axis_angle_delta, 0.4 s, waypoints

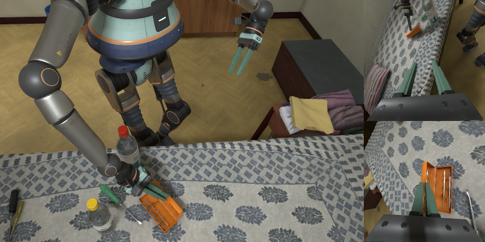R 479 -372 84, 56 37 -74, -13 -85 -51, 5. L 420 87 304, 9 -69 -72, -84 34 -42, 40. Camera 730 -609 896, -39 50 -77, 76 64 3

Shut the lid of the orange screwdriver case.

right position: 0.1 0.5 0.0; rotation: 0.98 -0.20 0.00 6.3; gripper: 0.6
left rotation: 1.00 -0.09 0.02 0.1
